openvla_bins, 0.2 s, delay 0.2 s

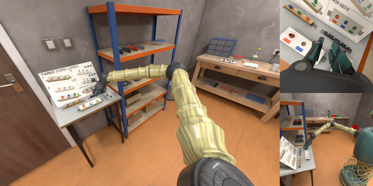R -377 -4 926, -57 47 68, 46 -50 73, 26. Camera 606, 0 -82 -57

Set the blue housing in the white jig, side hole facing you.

143 126 145 128 128 129 60
